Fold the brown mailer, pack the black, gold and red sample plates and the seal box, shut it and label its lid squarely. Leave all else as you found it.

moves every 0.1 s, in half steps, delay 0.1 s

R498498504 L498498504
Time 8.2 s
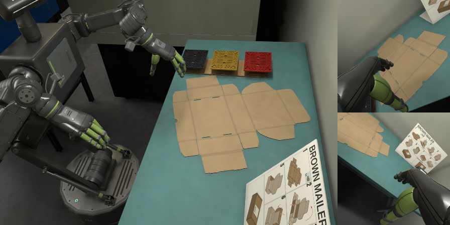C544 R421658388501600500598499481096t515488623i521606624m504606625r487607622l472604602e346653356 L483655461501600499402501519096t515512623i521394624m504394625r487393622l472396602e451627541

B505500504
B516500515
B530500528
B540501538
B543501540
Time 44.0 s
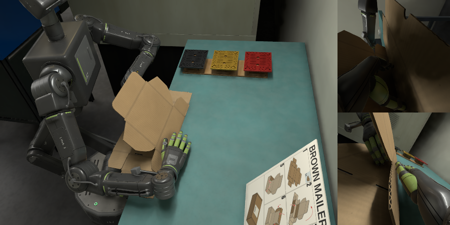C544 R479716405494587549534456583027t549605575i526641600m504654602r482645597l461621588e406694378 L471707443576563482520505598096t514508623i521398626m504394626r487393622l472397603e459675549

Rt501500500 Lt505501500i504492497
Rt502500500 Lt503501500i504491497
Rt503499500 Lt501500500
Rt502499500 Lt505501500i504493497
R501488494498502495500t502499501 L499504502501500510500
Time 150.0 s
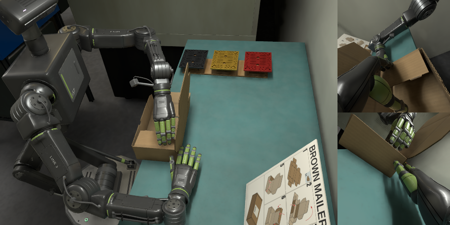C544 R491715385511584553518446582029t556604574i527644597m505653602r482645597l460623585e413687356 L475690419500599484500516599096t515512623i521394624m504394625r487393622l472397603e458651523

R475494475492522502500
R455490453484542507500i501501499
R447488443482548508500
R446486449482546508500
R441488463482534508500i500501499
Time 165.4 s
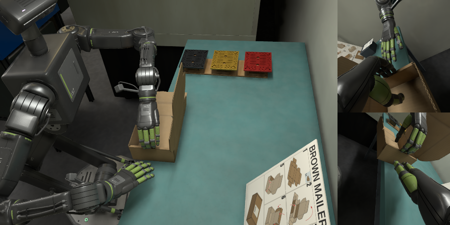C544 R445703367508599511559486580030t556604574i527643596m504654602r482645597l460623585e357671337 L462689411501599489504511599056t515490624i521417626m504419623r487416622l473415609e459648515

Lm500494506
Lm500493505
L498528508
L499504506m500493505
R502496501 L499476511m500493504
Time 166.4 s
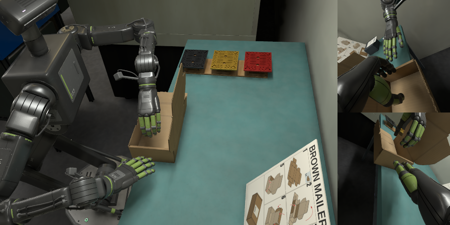C544 R447698370510599513560484578030t556604574i527643596m504653602r482645597l460623585e357670337 L463681422501600491499509600058t515490624i522418626m504414628r487416622l473415609e459642526

R507444541505504496500 L514484606496484500500
R507446541506504497500 L513488605497484501500
R506448540506504497500 L514488606497486501500
R507458538505502496500 L510498606497490501500
R507468536502502496500 L505510603499492502500
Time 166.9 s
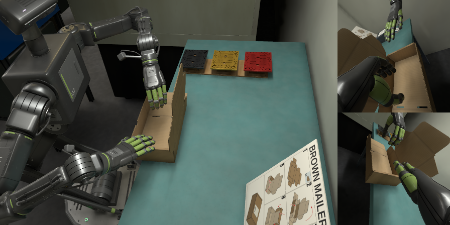C544 R449684381514597517563478575030t556604574i527643596m504653602r482645597l460623585e361666335 L468677451503599487483513598057t515490624i522418626m504417626r487416622l473415609e450642555

R507478533 L502522604500496500500e439512581
R508486532 L500530603e433514575
R510488531 L499532602e429516571
R509488533 L500532603e429508562
R508490532 L499534602502500501500
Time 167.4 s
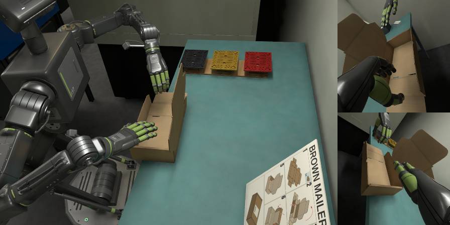C544 R452678390516597518563476574030t556604574i527643596m504653602r482645597l460623585e366658332 L469683479503599486480515597057t515490624i522418626m504417626r487416622l473415609e433646577

R508486532 L499528602
R509488530 L498530604
R507490529 L500530596
R504492518 L499520559
L500506521
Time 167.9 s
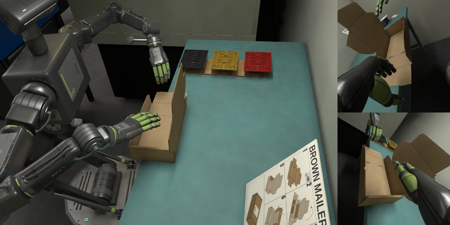C544 R454676399516597518563476574030t556604574i527643596m504653602r482645597l460623585e372648329 L468692506503599486480514597057t515490624i522418626m504417626r487416622l473415609e413648590

R501500498
hold
hold
hold
hold
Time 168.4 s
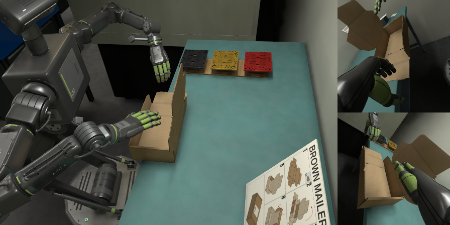C544 R455675399516597518563476574030t556604574i527643596m504653602r482645597l460623585e372647329 L469693509503599486480514597057t515490624i522418626m504417626r487416622l473415609e411648590

L498498499
L499498497
hold
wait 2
Rt503498501i499499503m500499501
Rt519481512i498491511m500493507r501498502
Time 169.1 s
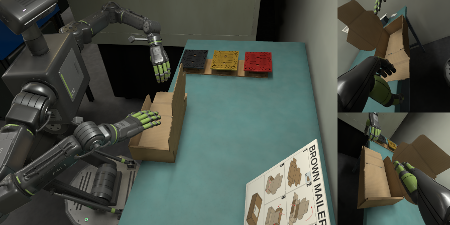C544 R455675399516597518563476574030t556604575i527643596m504653602r482645597l460623585e372647329 L469693508503599486480514597057t515490624i522418626m504417626r487416622l473415609e412648590

Rt521453529i496479519m500479516r502489510l502497504
Rt499425544i495472521m500471519r503479518l505492510
Rt456411538i496474516m500462515r504470519l510484515
Rt442430521i498482509r503478512l510485513
Rt460460504r502484506l506490507
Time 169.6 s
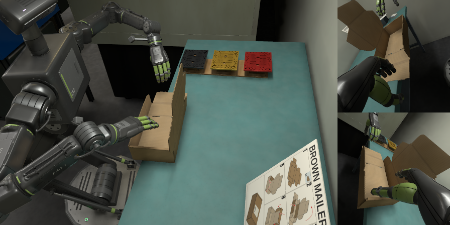C544 R455675399516597518563476574083t548516625i522612622m504614624r486618618l468611597e372647329 L469693508503599486480514597057t515490624i522418626m504417626r487416622l473415609e412648590

Rt484482497l502496503
Rt491493498
Rr500498501
Lt503498501i500497500
Lt528483500i500485498m500490501r500497500
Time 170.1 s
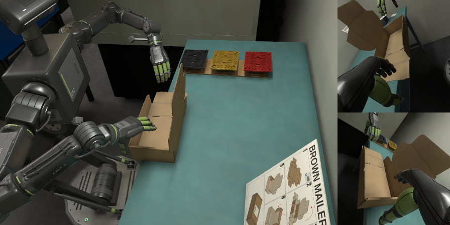C544 R455675399516597518563476574096t515488623i521606624m504607625r487607621l472604602e372647329 L469693508503599486480514597057t515490624i522418626m504417626r487416622l473415609e412648590

Lt550460488i503461489m500471501r499483499l497493498
Lt549439470i504451479m500450491r497463493l493481492
Lt521431456i504459475m500448480r496454485l491473486
Lt493444461m500465481r497464482l491472480
Lt485468477i501490490m500484488r498482488l494481484
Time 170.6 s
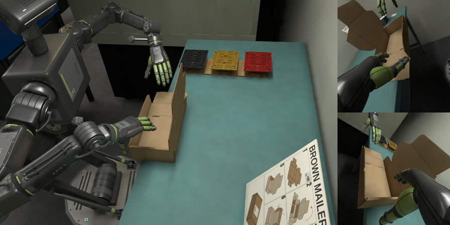C544 R455675399516597518563476574096t515488623i521606624m504607625r487607622l472605602e372647329 L469693508502599486480514597042t573418589i526363603m504360614r484372612l464391599e412648590

Lt487487491i501496496m500491491r499490491
Lt492496499r499493493l499497496
hold
Lt498499500r500497497l500501500
Lr500499499l500501501e497510501
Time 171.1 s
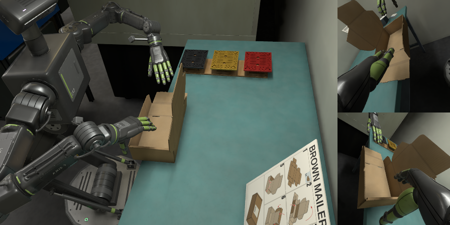C544 R455675399516597518563476574096t515488623i521606624m504607625r487607622l472605602e372647329 L469693508503599486480514597030t556397575i527356597m504347602r482356598l460379588e412648590

Ll500498497e499524497
Le496530498
Le498536495
Le496538495
Le498542492
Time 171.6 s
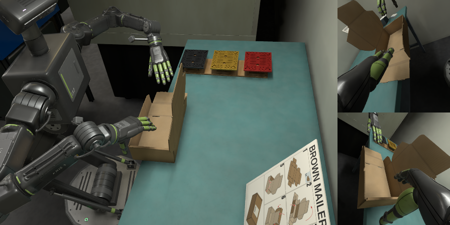C544 R455675399516597518563476574096t515488623i521606624m504607625r487607622l472605602e372647329 L469693508503599486480514597029t555396574i527356597m504346602r482355598l461380589e411654590

Le499540490
Le500542488
Le499548486
Le502552480
Le502556476
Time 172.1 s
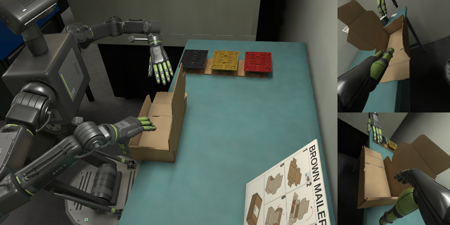C544 R454675399516597518563476574096t515488623i521606624m504607625r487607622l472605602e372647329 L469693508503599486480514597029t555396574i527356597m504346602r482355598l461380589e411665587

Le502560471
Le503562465
Le504562459
Le506564451
Le509564446
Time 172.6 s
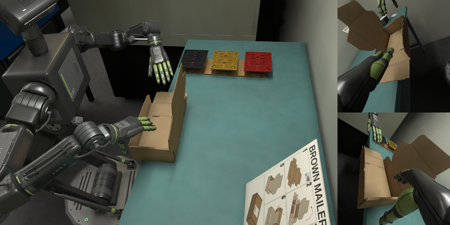C544 R455675399516597518563476574096t515488623i521606624m504607625r487607622l472605602e372647329 L469693508503599486480514597029t555396574i527356597m504346602r482355598l461380589e411682578

Le508550452
hold
L499498502
hold
hold
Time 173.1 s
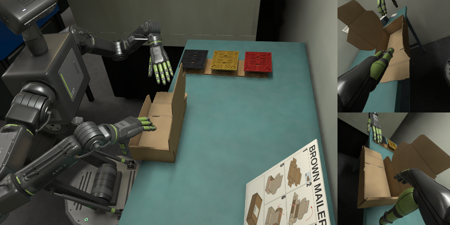C544 R455675399516597518563476574096t515488623i521606624m504607625r487607622l472605602e372647329 L469693508503599486480514597029t555396574i527356597m504346602r482355598l461380589e413691569

hold
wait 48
R508510534493494505500
R519522570485488510500e593346510
R523532586481486514500e626336537 L501500503
R524540589482486515500
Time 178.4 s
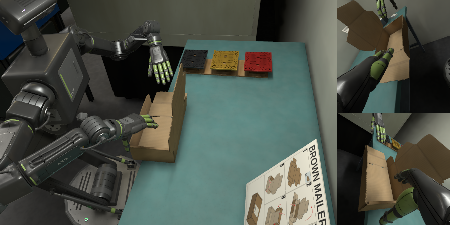C544 R456678406511598513560483578096t515488623i521606624m504607625r487607622l472605602e382630330 L468693508503599487480514597029t555396574i527356597m504346602r482355598l461380589e413691569

R519554570485486510500
R510570544490488506500
R505582521494492503500
R502588505496496503500
R498580499499498502500
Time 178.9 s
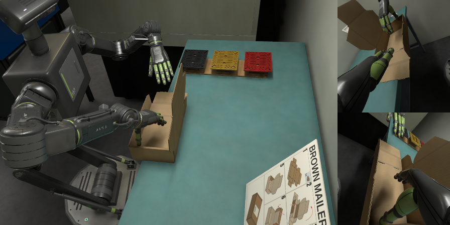C544 R461695421501600501552499585096t515488623i521606624m504607625r487607622l472605602e411610345 L469693508503599487480514597029t555396574i527356597m504346602r482355598l461380589e413691569

R498564499500498500500
R498538499
R495516497m500499501
hold
Rt501501500m500499502
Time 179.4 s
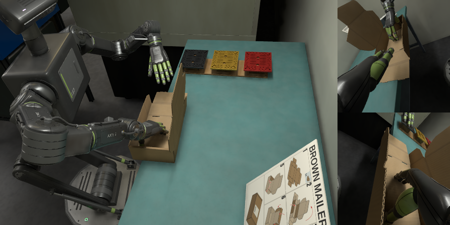C544 R461707422502600501551498586096t514487623i521606624m504607624r487607622l472605602e419614348 L468693508503599486480514597029t555396574i527356597m504346602r482355598l461380589e413691569

hold
Rt502501500m501499502
Rt502501501m501499502
hold
Rt502502501
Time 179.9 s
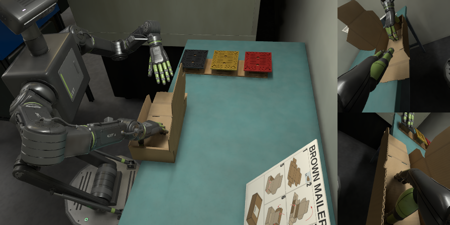C544 R461707422502600502551497586096t514487622i521606624m504607625r487607622l472605602e418614348 L468693508503599486480514597029t555396574i527356597m504346602r482355598l461380589e413691569

R496516495
hold
Rm500499502
hold
Rt502502500
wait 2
Rt502503501
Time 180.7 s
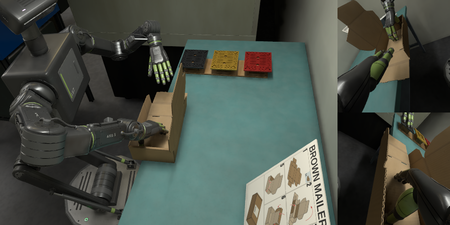C544 R461707422503600502551497586096t515487622i521606624m504607625r487607622l472605602e418614347 L468693508503599486480514597029t555396574i527356597m504346602r482355598l461380589e413691569

Rt503504501
Rt503505501
Rt503506501
Rt503505501m500498501
Rt503504501
Rm501497501
hold
Rm501497501
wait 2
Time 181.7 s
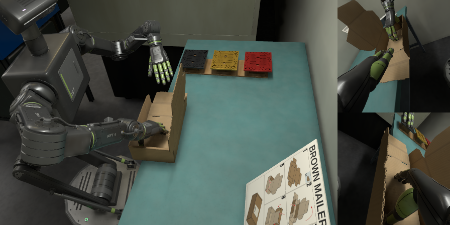C544 R461707422502600502551498586096t515488622i521606624m504607625r487607622l472605602e418614348 L468693508503599486480514597029t555396574i527356597m504346602r482355598l461380589e413691569

Rm500497502
Rm500496502
hold
hold
hold
Rt502504501
hold
hold
hold
Rm500495502
hold
hold
hold
Rm501495502
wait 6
Rm500494503
hold
hold
hold
hold
Rm500494501 L507502499
L536512493500506500500
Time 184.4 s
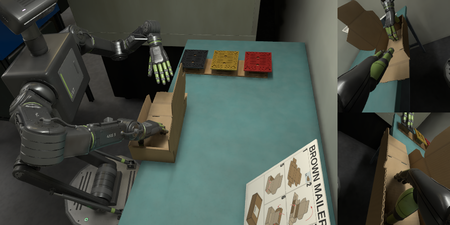C544 R461707422503600502551497586096t515488622i521606624m504607626r487607622l472605602e418614347 L468693508503599486480514597029t555396574i527356597m504346602r482355598l461380589e413691569

L566522484500514500500
Rm501494501 L582526479500518500500
L585528478500518500500
R496516495 L584528480500516500500
L581526481501516498500
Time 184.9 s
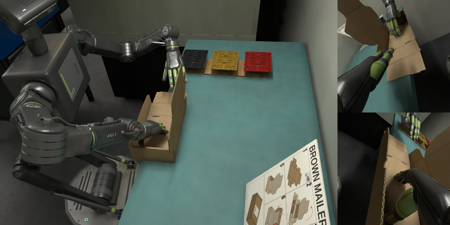C544 R461707422502600502551498586096t516488622i521606624m504607625r487607622l472605602e418614348 L487700504500599486494514599029t555396574i527356597m504346602r482355598l461380589e426689560

L580526480499516497500
Rm500494502 L575526475499516497500
L551522462501512498500
L521514450501506498500
Rt501504501m500494503 L489508453501500498500
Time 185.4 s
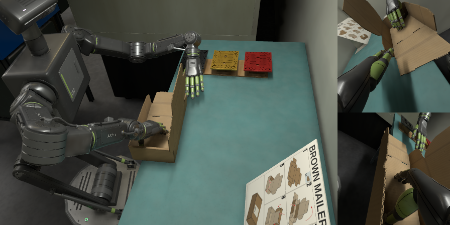C544 R461707422502600502551497586096t516488622i521606624m504606625r487607622l472605602e418614348 L505706496498599486507514599029t555396574i526358598m504346602r482355598l461380589e442682545

L462506456501496498500
Rt498504500m502501502 L443504475501494498500
Rm503506501 L431500492503492499500i502496495
Rt497502500m503509501 L426498493503492499500i502495495
Rm503510501 L427494487502492501500i501496495
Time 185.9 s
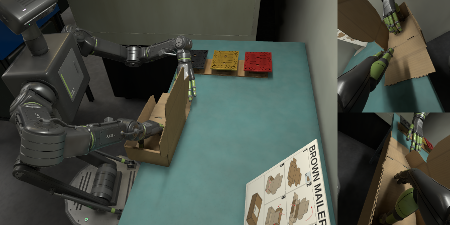C544 R461707421503600502551497586096t518491622i521606624m503598626r487607622l472605602e418614347 L494707490500599485503515599028t555396574i527358598m504346602r482355598l461380589e436689547

Rm503511500 L433494477501490503500i501497496
Rt496501500m503512500 L441496465501490503500i500498498m501500500
Rm503513499 L455498453500490500500i500498498m503500500
Rm502511499 L468498441500488500500
Rm502510499 L483500436500484500500e499520465
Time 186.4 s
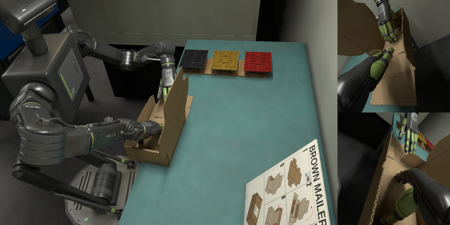C544 R461707421502600502552497586096t516491623i521606624m505606626r487607622l472605602e418614347 L478706481501599486493514599030t555396574i527354594m504347602r482355598l461380588e426696550

Rt497501500 L494500440500484500500m501499499e502518460
Rm500503500 L498500462500490500500
Rm500501500 L503498495
Rm499500500 L514500542499508502500
Rm499498500 L522500581499516502500m499499499
